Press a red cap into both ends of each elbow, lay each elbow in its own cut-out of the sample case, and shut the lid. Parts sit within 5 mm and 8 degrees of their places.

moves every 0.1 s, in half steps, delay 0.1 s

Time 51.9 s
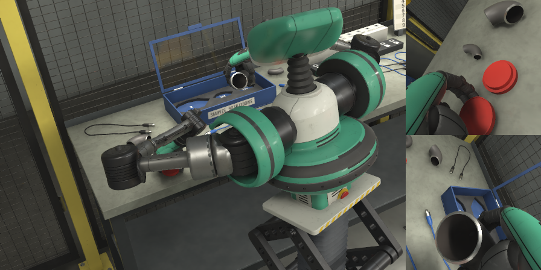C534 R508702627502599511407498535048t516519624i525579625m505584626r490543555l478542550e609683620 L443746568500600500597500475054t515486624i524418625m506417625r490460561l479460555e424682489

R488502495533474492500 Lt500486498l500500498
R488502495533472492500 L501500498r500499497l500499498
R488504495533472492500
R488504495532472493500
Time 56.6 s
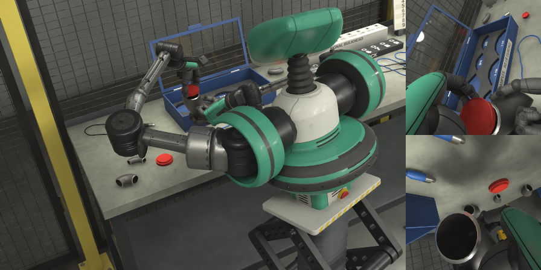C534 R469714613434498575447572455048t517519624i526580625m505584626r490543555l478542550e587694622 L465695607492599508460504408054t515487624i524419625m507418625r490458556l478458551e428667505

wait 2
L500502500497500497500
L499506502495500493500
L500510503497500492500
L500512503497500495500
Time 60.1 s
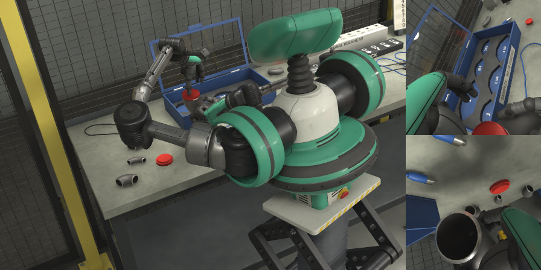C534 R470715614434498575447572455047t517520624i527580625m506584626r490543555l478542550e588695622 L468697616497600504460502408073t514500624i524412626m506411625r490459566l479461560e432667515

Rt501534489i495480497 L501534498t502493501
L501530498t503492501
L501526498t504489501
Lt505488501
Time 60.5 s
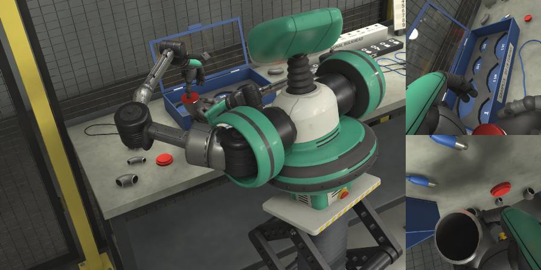C534 R470716614434499575448573455047t519522624i527583626m507585626r490544555l478542550e587695622 L468699617496600503460502408075t512501624i524412626m506411625r490459566l479461560e432668516

L501516498t506487501
L503508497t506486501
L503494497t507485501
L503478497t507484501
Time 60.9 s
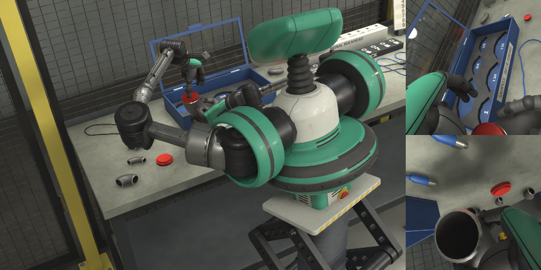C534 R470715614434498575448573455047t520522624i527583626m507585626r490543555l478542550e587695622 L468699616496600503460501408073t512500624i524412626m506411625r490459566l479461560e432668516

L501472498t507485501
L501474498
L501480498t499502500
Lt496508500
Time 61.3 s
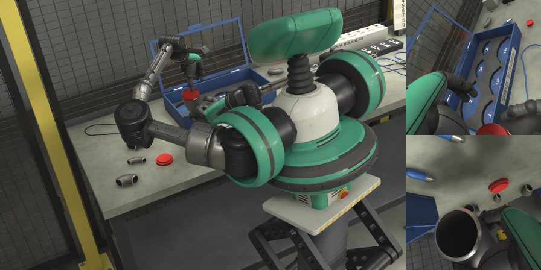C534 R469714613433497575447572455047t521522624i525583626m505584626r490543555l478542550e587694622 L469693616497600504460503408059t519485625i524412626m506411625r490459566l479461560e432666516

Lt496509500
hold
Lt499503499
L500500494
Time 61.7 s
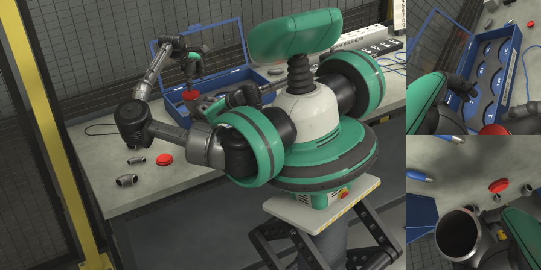C534 R469714613433498575447572455047t521522624i525583626m505584626r490543555l478542550e587694622 L469693616497600505460503408067t515494625i524412626m506411625r490459566l479461560e432666516

L496500489
L491502479
L486504467
L485508463
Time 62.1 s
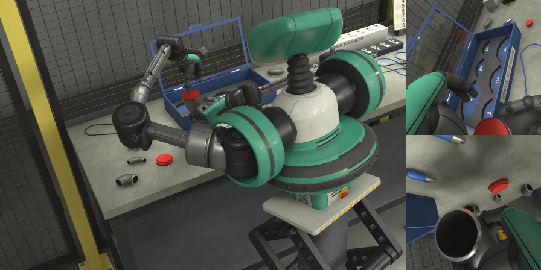C534 R469714614434498575447571455047t521522624i525583626m505584626r490543555l478542550e587694622 L467694613497600505460503408068t515495624i524412626m506411625r490459566l479461560e431667514

L486510467e486502464
L490514478
Rt496532489i497477496 L495518488
L500518494
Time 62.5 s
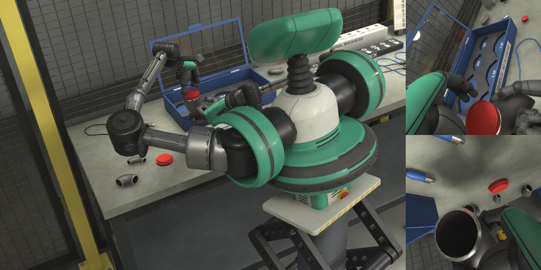C534 R469714613434498575447572455047t521522624i526583626m505584626r490543555l478542550e587694622 L464697607497600505460503408068t515495624i524412626m506411625r490459566l479461560e428668506

L500512497
L501506498
L501502498
hold
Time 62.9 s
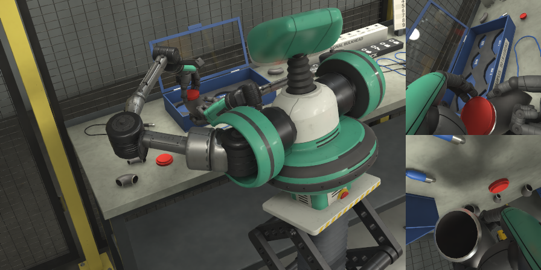C534 R469714613434498575447572455047t521522624i526583625m506584626r490543555l478542550e587694622 L464699607497600505460503408068t515495624i524412626m506411625r490459566l479461560e428669506

hold
Lt500493500i500504499m500505500
Li500504499
Li500505500m500505500
Lt500495500i500506500m500499500
Lt500495500i500502500m500499500
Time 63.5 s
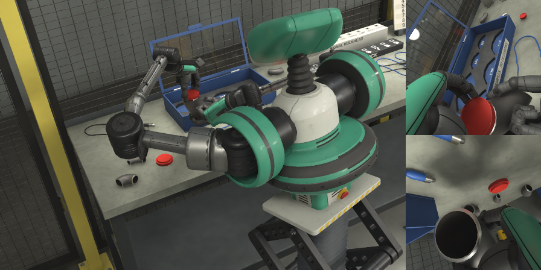C534 R469714613433498575447572455047t520522624i526582625m506584626r490543555l478542550e587694622 L464699607497600505460503408056t515487624i524417625m506415625r490459566l479461560e428669506

Li500500501
Lt500490499i499506500m500506499r500500499l500499499
Lt501479497i499514499m500513498r500500497l501500498
Lt502469493i498520497m500518497l501500497
Lr500500497l501500497
Lt503468492i498520497m499517497r500500497
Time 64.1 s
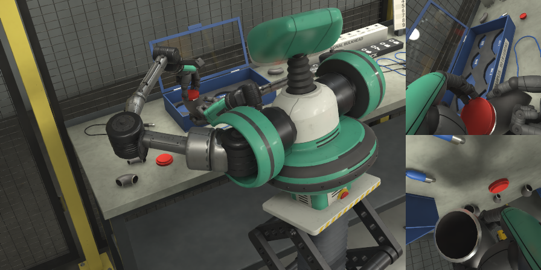C534 R469714613433498575447572455047t520522624i526582625m506584626r490543555l478542550e587694622 L464699607497600505460503408052t515485624i524418625m506417625r490460563l479461557e428669506

Rt496533489 Li498519497l500500498
Lr500500497l500500498
hold
Lt503467491r500500497l500499498
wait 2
L501494498r499499498l500499498
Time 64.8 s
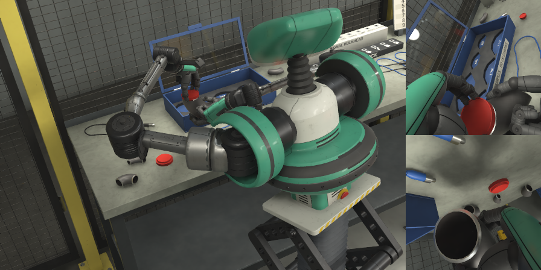C534 R469714613433498575447572455047t520521624i526582625m506584626r490543555l478542550e587694622 L464699607497600505460503408052t515484624i524418625m506417625r491460558l479460553e428669506

L501488498
L501480498
L500474500t502468491r500498499l500499499
L500474500
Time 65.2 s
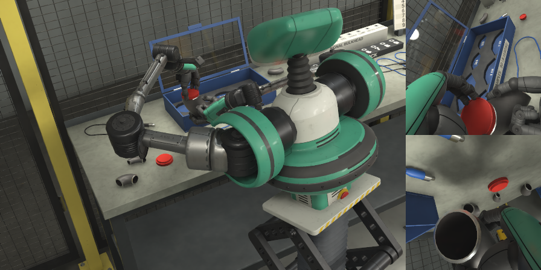C534 R469713613433497574446571455047t519520624i525581625m505583626r490543555l478542550e587694623 L464697607497600504460503408052t516485624i524418625m506417625r490458556l478459551e428669506

Rt497534488i497480496 L500476500
hold
hold
Ri498483497m501482495 L501484498
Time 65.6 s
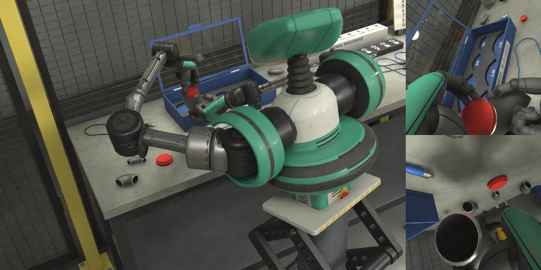C534 R469712614433497574446571455047t518519624i525579625m505581626r490543555l478542550e587694623 L464696607497600504460503408052t516485624i524418625m506417626r490457556l478458550e428668507

hold
hold
L501484498
L501482498
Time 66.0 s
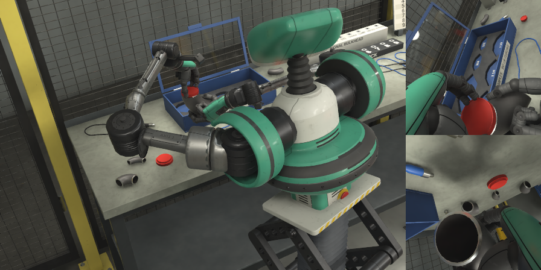C534 R469712614433496574446571455047t518519624i525579625m505581626r490543555l478542550e587694623 L464695607497600504460503408052t516485624i524418625m506417626r490457556l478458550e428668507

Rt499536488 L500486497
L501494498
L501494498
L501496498
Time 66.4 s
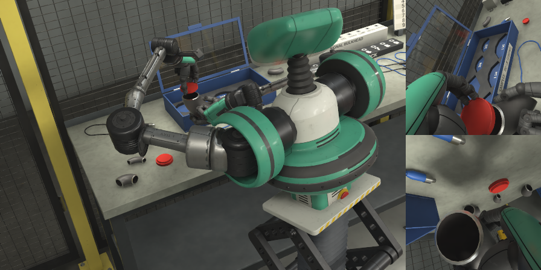C534 R469714613434498575447571455047t519520624i525580625m505582626r490543555l478542550e587694622 L464692608497600505460503408052t515485624i524418625m505417626r490457556l478458550e428667507

hold
hold
hold
L500506497
L500512497
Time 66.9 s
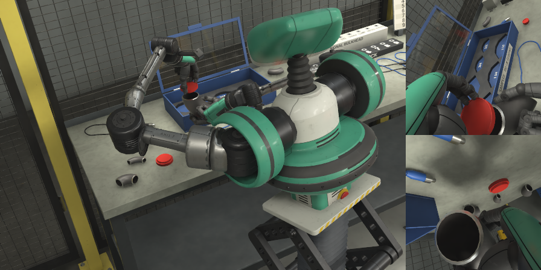C534 R469714613434498575447572455047t519520624i525580625m505582626r490543555l478542550e587694622 L464692608497600505460503408052t515485624i524418625m505417626r490457556l478458550e428667507

L501516498t501468491m501517496
L503514500
L501508498
L501502498
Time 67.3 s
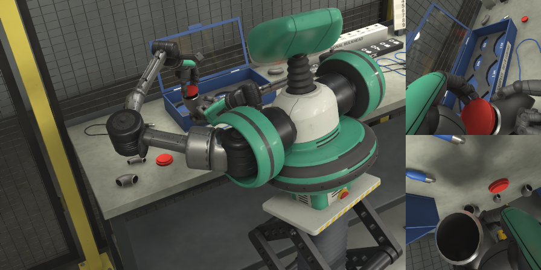C534 R469714613434498575447572455047t519520624i525580625m505582626r490543555l478542550e587694622 L464695607497600505460503408052t514485624i524419625m506417626r490457556l478458550e428668507

hold
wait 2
L501500498
L503504497503500500500
L503508497t504467492
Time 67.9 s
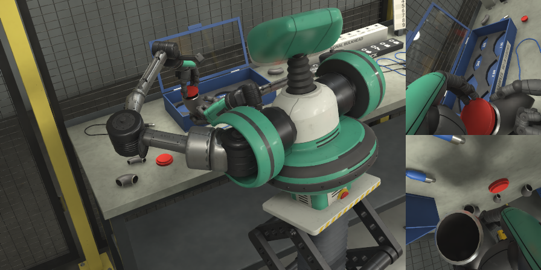C534 R469714613434498575447572455047t519520624i525580625m505582626r490543555l478542550e587694622 L464696607497600505460504408052t514485624i524419625m507417626r490457556l478458550e428669506

L501508498503500500500
L501508498
L501508498
L501506498
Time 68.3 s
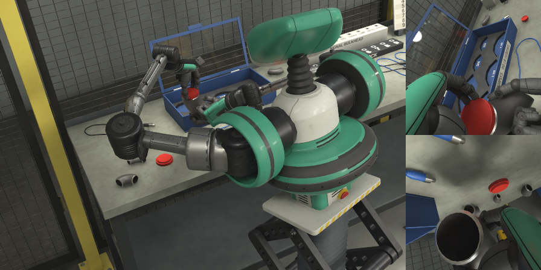C534 R469714613434498575447572455047t519520624i525580625m505582626r490543555l478542550e587694622 L464697607497600507460505408052t515485624i524419625m507417625r490457556l478458550e427670506

L501504498
hold
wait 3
L501502498
L501510498
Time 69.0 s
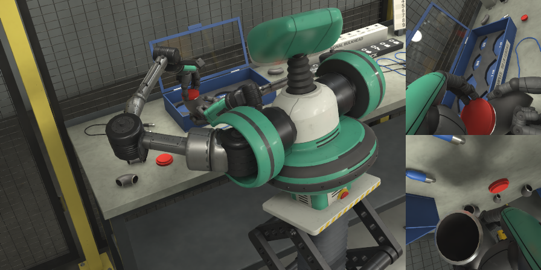C534 R469714613433498575447572455047t519520624i525580625m505582626r490543555l478542550e587694622 L464698607497600507460505408052t515485624i524419625m507417625r490457556l478458550e427670505

L501518498
L501526498
L501528498e498504496
Rt500533489i496478497m499478494 L501524498500500500500
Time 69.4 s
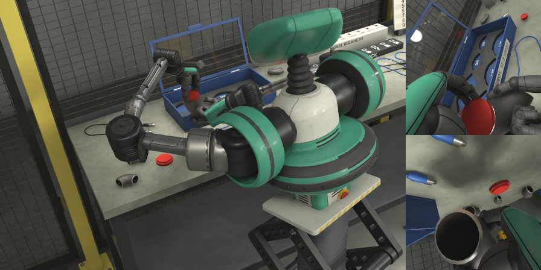C534 R470715614434498575447572455047t519521624i526582625m506583626r490544555l478542550e588695622 L464700607497600507460505408052t514485624i524419625m507417625r490457556l478458550e427671505

Lt505467491m499516496
hold
hold
L503510497
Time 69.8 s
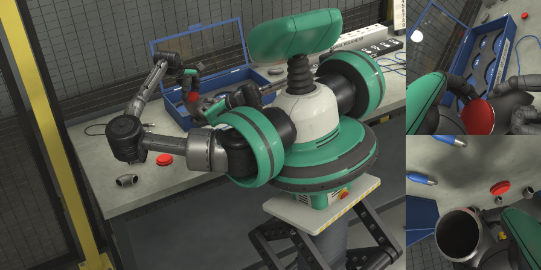C534 R469715614434498575448572455046t521523624i527584625m506584626r490544555l478542550e587695622 L464701608497600508461506408052t514485624i524419625m506418625r490457556l478458550e427671505

L503502497
L501490498
L501480498
L501478498
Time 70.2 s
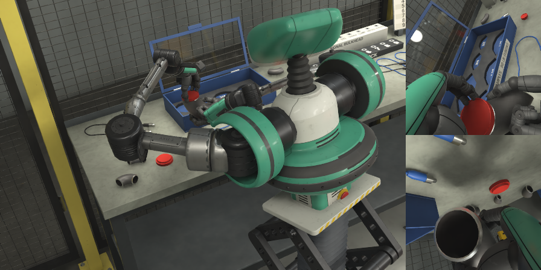C534 R469713613433497574447572455046t521522624i527583625m506584626r490543555l478542550e587694623 L464699607497600507460505408052t515485624i524419625m506418625r490457556l478458550e427670505

L501480498
hold
hold
hold
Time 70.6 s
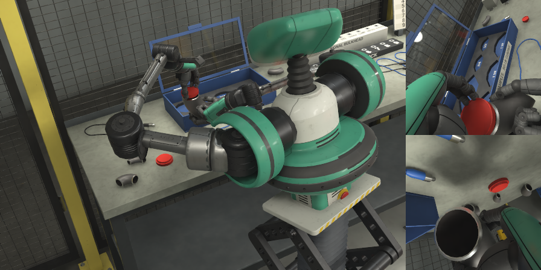C534 R469713613433497575447572455046t522522624i526583625m505583626r490543555l478542550e587694623 L464696607497600507460505408052t516485624i523419625m506418625r490457556l478458550e427669505

hold
L502500501497500500500
L503500503493500499500
L503504503493500499500
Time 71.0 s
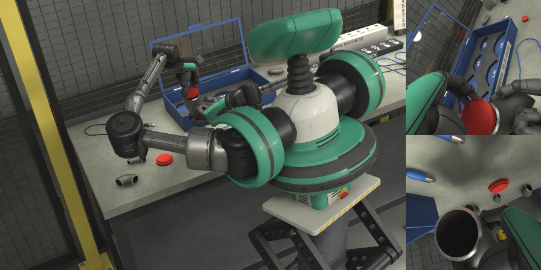C534 R469714613434498575447572455046t522522624i526583625m505583626r490543555l478542550e587695623 L464696608497600505460504408052t516485624i523419625m506418625r490457556l478458550e428669506

Rt496532489m501479494 L502508504493500499500
L502510501
L501510498
L501506498
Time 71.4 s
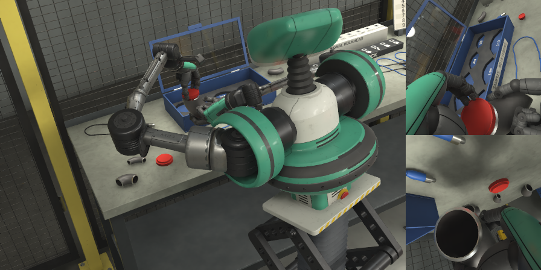C534 R469714614434498575447572455046t522522624i526583625m506584626r490543555l478542550e587695623 L465698608498600501460500408052t516485624i523419625m506418625r490457556l478458550e428669509

L501504498
hold
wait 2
Lt502466492m501515497
L501500498
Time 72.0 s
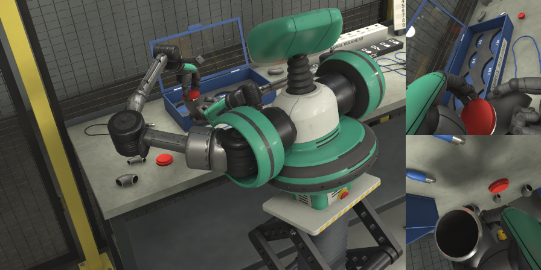C534 R469714613434498575447571455046t522522624i526583625m506583626r490543555l478542550e587695623 L465699608498600501460500408052t516486624i523419625m505418625r490457556l478458550e428669508

L501508498
L501516498
L501528498
L503540497
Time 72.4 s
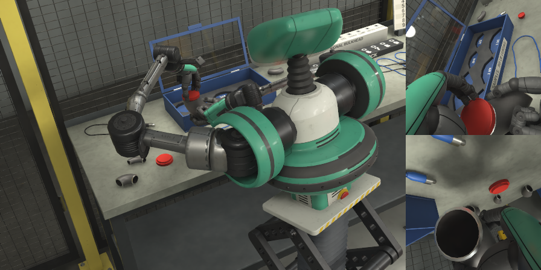C534 R469715613434498575447572455046t522522624i527583625m506584626r490543555l478542550e588695622 L465700608498600502461501408052t515486624i524419625m506418625r490457556l478458550e428670508

Rt498531489m499478493 L503542497
L504540495
L504534495
L502528494
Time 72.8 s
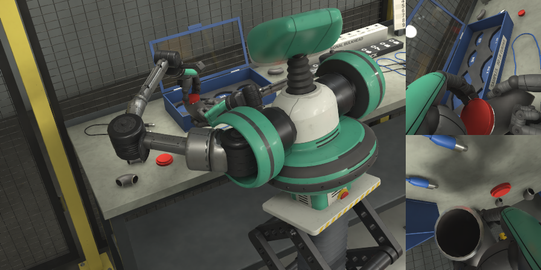C534 R470717614434499575448573455046t523524623i528585625m507585626r490543555l478542550e588695622 L465704608498600503461502408052t513486624i523420625m506418625r490457556l478458550e428672508

L502518494e500498500
L503506497
L503488497
L503474497
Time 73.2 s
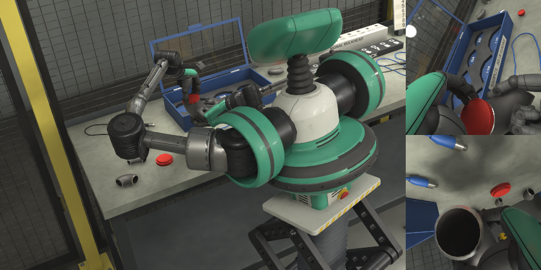C534 R470715613434498575448573455046t524524623i528586625m507585626r490543555l478542550e587695622 L465702608498600502461501408052t513486624i524420625m506418625r490457556l478458550e428670508

L501472498
L501476498
L501484498
hold
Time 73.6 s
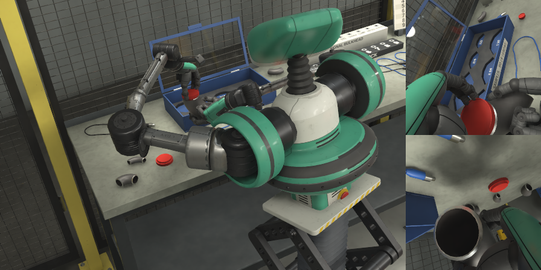C534 R469713613433497575447572455046t524523623i527584626m506583626r490543555l478542550e587694623 L465698608498600501461500408052t514485624i524419625m506418625r490457556l478458550e428669508

hold
hold
L501494498t502469493i499516498
L501492498500500503500t501474495i499513499m500513498
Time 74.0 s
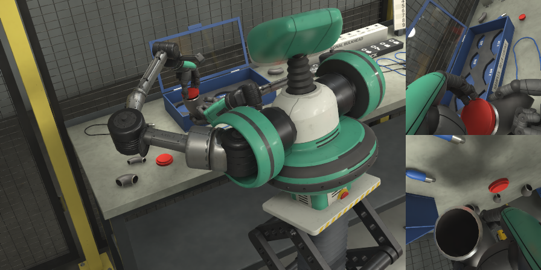C534 R469714613434498575447571455046t524523623i527584626m506583626r490543555l478542550e587695623 L465697608498600501460500408052t514486624i524419625m507418625r490457556l478458550e429668509

L503490500500500506500t501477496i499512499m500511498
L503492500t501479496i498511499m499510498
L501494498t501480497i499510499m499509498
Lt501482497i499509499m500509498
